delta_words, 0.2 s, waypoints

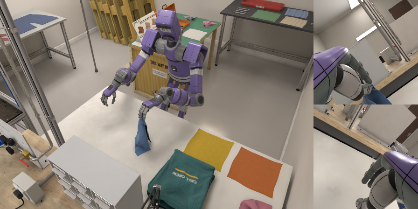R -347 1096 1244, -13 98 -12, -75 -17 -64, 32, tips 15 24 124, 21 70 125, 4 70 125, -13 71 122. L -109 1023 1036, -46 75 -48, 52 66 54, 0, tips 16 -44 122, 21 -57 125, 4 -54 124, -13 -51 122. Base. Camera 2067, -1 67 75, 100 2 0

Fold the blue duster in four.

R down 5 cw 1 close 1t500500500i500500500m500500500r500500500 L right 8 down 24 away 24 tipaway 1 cw 1 tipright 1 open 1t501492497i500507498m500501499r500500500 B500500500
